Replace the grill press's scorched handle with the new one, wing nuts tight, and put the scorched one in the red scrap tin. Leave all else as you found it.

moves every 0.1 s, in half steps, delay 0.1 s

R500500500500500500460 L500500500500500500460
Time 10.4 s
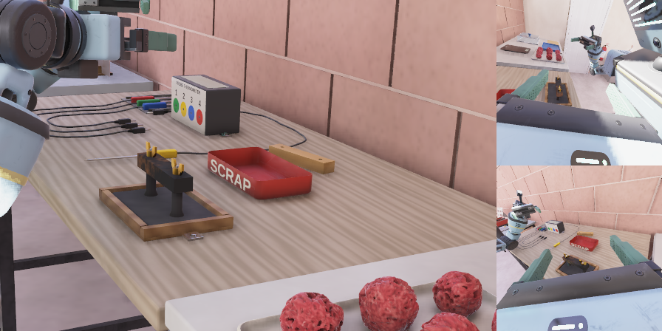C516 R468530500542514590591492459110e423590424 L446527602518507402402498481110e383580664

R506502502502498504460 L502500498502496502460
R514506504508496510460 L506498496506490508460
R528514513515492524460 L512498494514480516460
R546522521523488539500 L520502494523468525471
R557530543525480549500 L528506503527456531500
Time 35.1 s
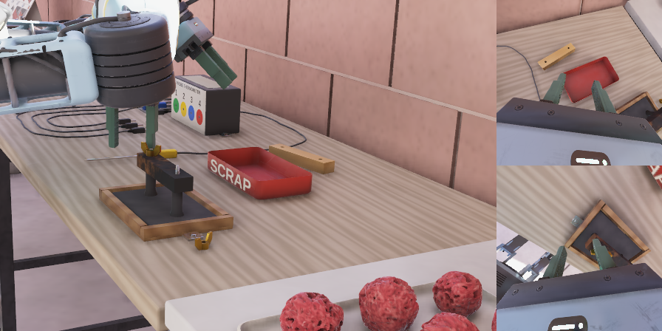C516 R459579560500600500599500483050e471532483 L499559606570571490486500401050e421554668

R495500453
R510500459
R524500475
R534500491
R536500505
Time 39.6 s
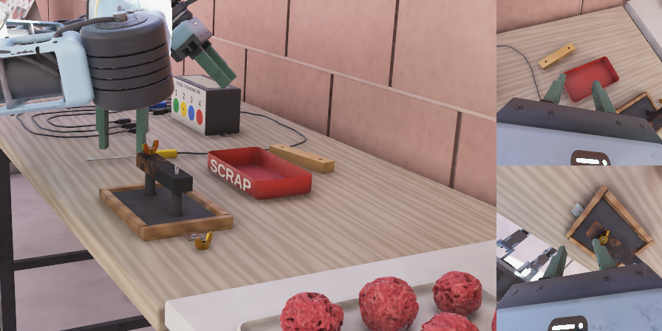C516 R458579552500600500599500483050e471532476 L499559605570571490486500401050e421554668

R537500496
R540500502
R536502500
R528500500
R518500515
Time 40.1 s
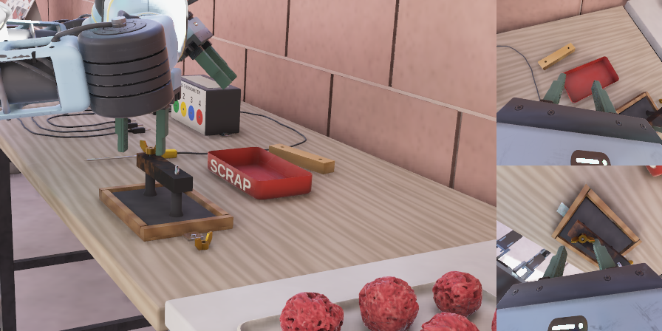C516 R467579551500600500598500483050e471533474 L499559606570571490486500401050e421554668

R508500526
R503500519
hold
hold
R500500500500500500460
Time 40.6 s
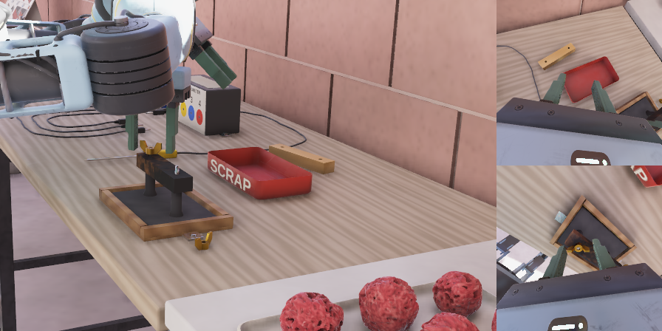C516 R469579554500600500598500483050e471533478 L499559606570571490486500401050e421554668

R500500500500500500460
R500500500500500500460
R500500498500500500490
R500500498500500500490
R500496500500500500490
R498492500
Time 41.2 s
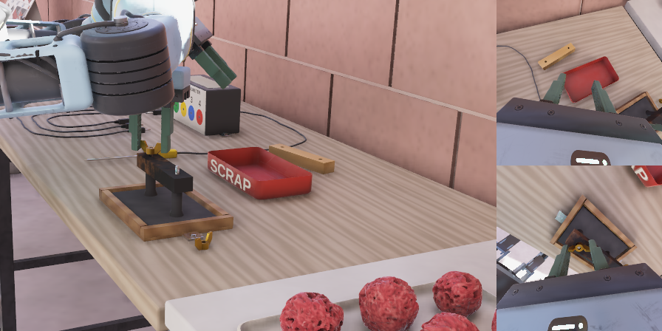C516 R469579554500600500599500483036e471533478 L499559606570571490486500401050e421554668

R498488500e500488500
R498488500e498488502
R500488500e498490498
R500490500
R500492500
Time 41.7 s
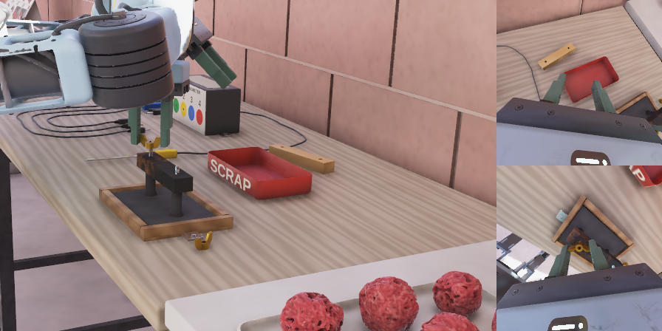C516 R468576554500600500599500483036e471530478 L499559606570571490486500401050e421554668

hold
hold
R500488500
R503476496500500498500
R518466476504496490500
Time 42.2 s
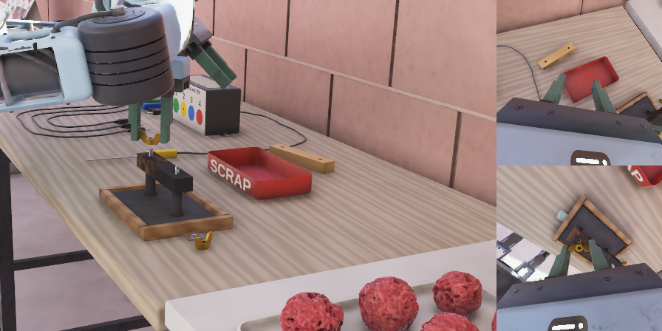C516 R468574554500600500599500483036e471530478 L499559606570571490486500401050e421554668

R535462455507490483500 L498500498
R551468433512486476500 L496502485500508500500
R559476418512482472500 L493504467500518500500
R564482413513482470500 L483508439500532500500
R564482413513482468500 L473510413502546502500
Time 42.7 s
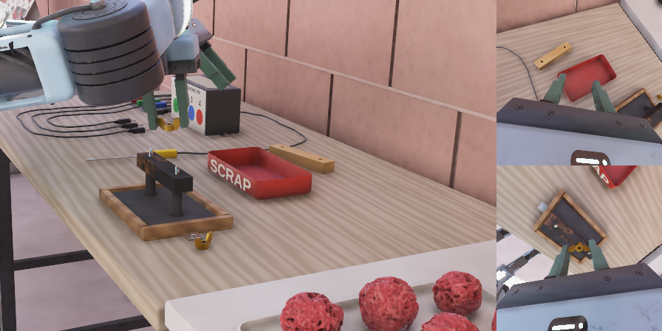C516 R479566541516598508598484492036e468527461 L498560602569571485479500402050e421555668

R564480415513482468500 L461514399502554502500
R564478415513482468500e450520391 L450514393500556502500
R564480415513482468500e441524394 L437514397500550500500
R562480414513482468500e438528405 L428512402500542500500
R557480422511484471500e438526418 L423514407500538502500
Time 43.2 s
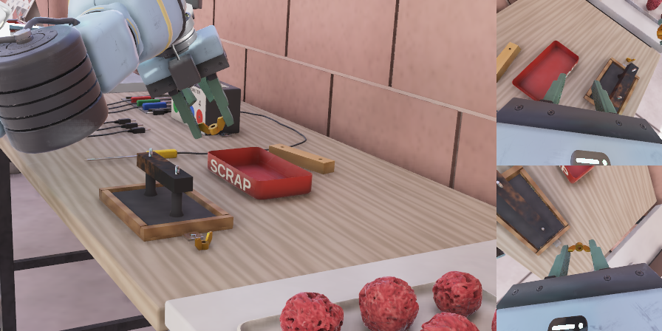C516 R498560516544586528588453505036e453535426 L485564574553572455435501424050e428559661

R549482433510486475500 L424516413500538502500
R536488453507490481500 L445528421500536500500
R521492471504494488500 L470538431500532500500
R510496487501496494500 L490536450500524502500
L502526472500514502500
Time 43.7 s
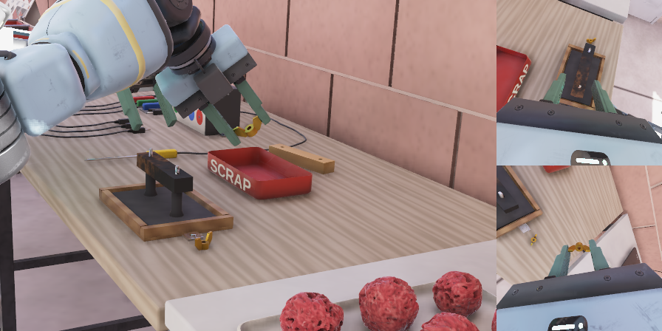C516 R507556502555575538578438510036e444538416 L470571552536573441414501449050e434564652

L504514488500506500500
hold
R500500500 L500500500
hold
L502502500
L505506495
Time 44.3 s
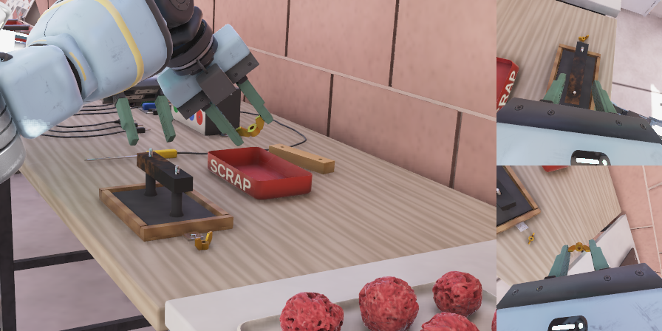C516 R508556502555574538577438511036e444538416 L471573550533573440412500452050e434566651

L508512489
L515522480500502500500
L520532473e511510479
L518532472
L514526476
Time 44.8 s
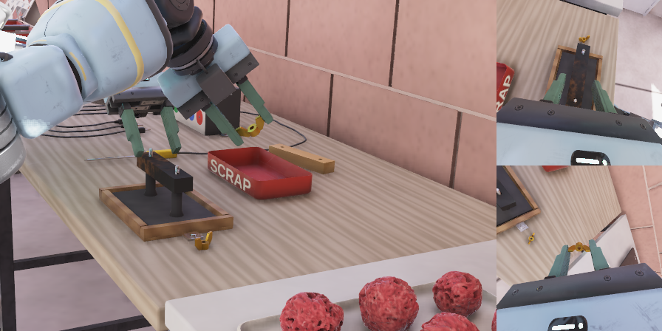C516 R508556502555574538577438511036e444539416 L475579545532573440412500453050e436568647

L511522481
L506516487
L503508494
hold
hold
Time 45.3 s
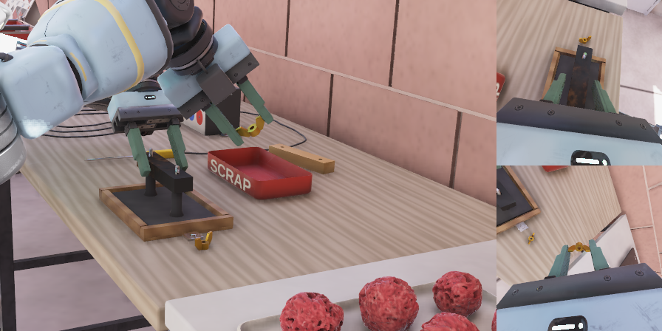C516 R508556502555574538577438511036e444539416 L477583541532573439412500453050e437570644

L500500500500500500460
L500500500500500500460
L500500500500500500460
L500500500500500500468
L500498500
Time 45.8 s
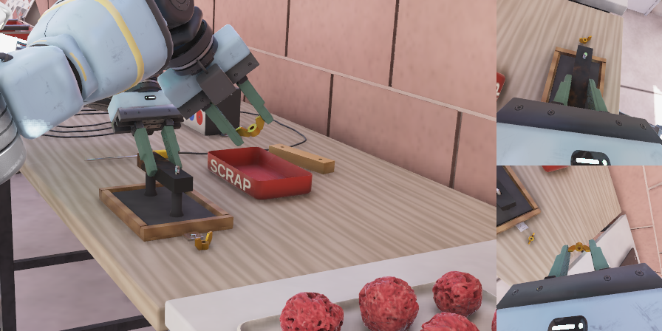C516 R508556502555574538577438511036e444539416 L477583541532573439412500453029e437570644

L500486500
L500472500
L500458500
L502448502
L516448517
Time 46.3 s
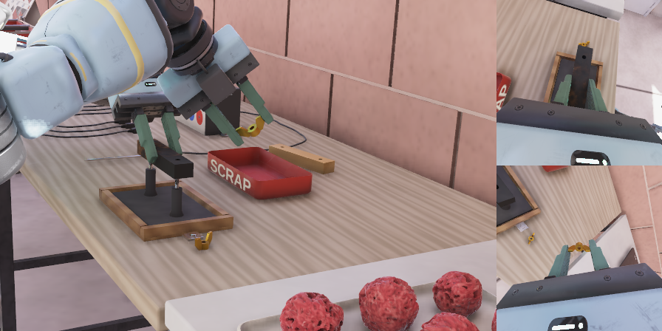C516 R508556502555574538577438511036e444539416 L477576541532573439412500453029e439567644

L531456537
L549480562
L562504580
L567514587
L567516587
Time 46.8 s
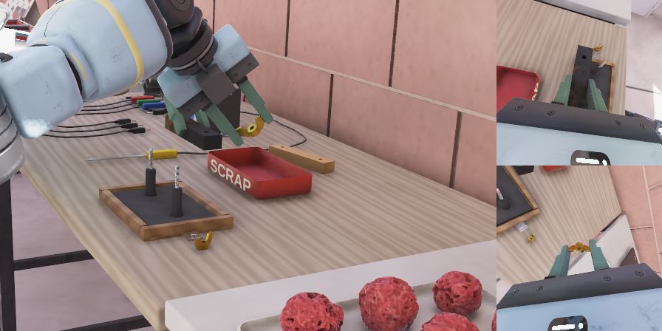C516 R508556502555574538577438511036e444539416 L490571558532573439412500453029e435564651

L567516587
L569516588
L569516588
L564520583
L550536566
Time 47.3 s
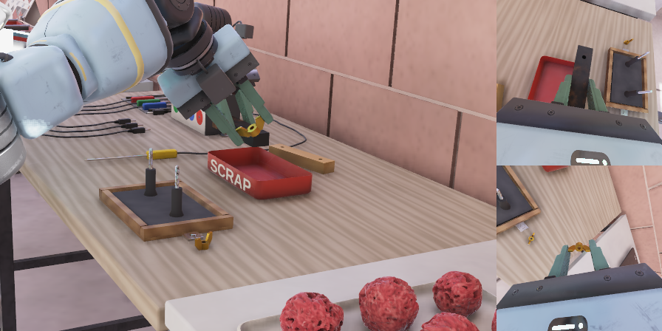C516 R508556502555574538577438511036e444539416 L508575582532573439411500454029e431564655

L537552548
L520550525
L507534509
L500518500
hold
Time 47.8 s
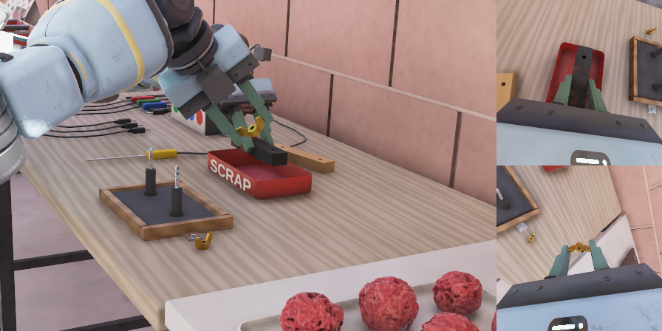C516 R508556502555574538577438511036e444539416 L513585588532573439412500453029e430568656

hold
hold
L500508500
L502520498
L502536498
L503544496
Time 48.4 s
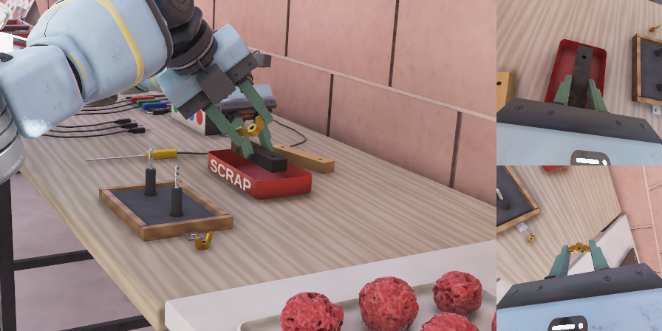C516 R508556502555574538577438511036e444539416 L514588588532573439412500453029e429569655

L503538496
L500526498
L500516500
L500512500
hold
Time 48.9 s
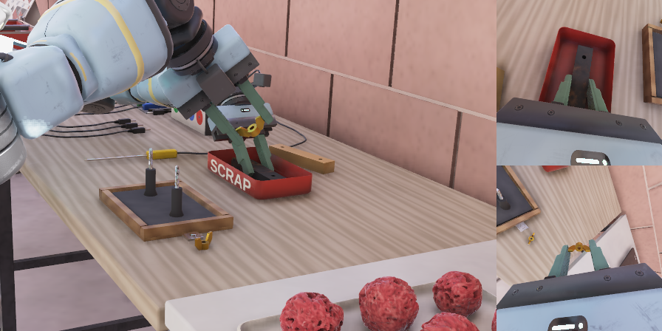C516 R508556502555574538577438511036e444539416 L514596587532572439412500453029e428573655

hold
hold
L500500500
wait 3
L500500500500500500521
hold
hold
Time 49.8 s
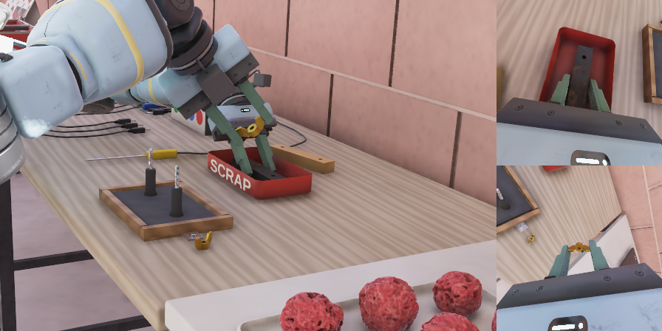C516 R508556502555574538577438511036e444539416 L514596587532572439412500453050e428573655

hold
L500498502
L497490504
L495474507
L492448515
L490424525
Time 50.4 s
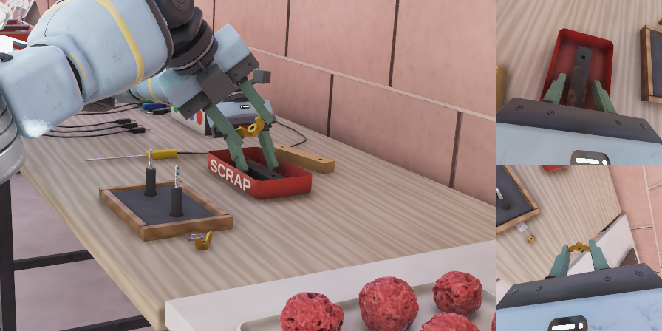C516 R508556502555574538577438511036e444539416 L513592589532572439412500453050e428571656

L486412538500496500500
L489418555500492500500
L505436574500490500500
L523456589500488502500
L536474597498488502500
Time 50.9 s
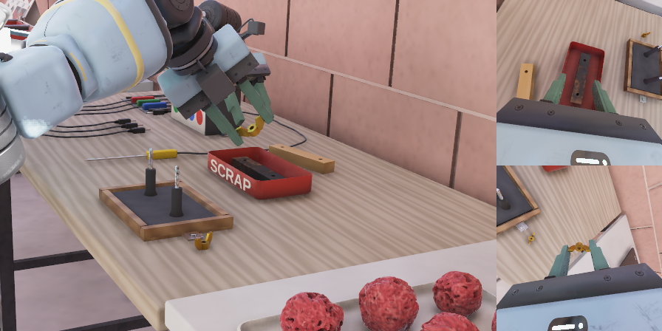C516 R507556502555574538577438511036e444539416 L512572603536572441415500448050e426561662

L541490599498490500500
L542510597500490500500
L540526583500490498500
L538548556500490498500
L534562528500490500500
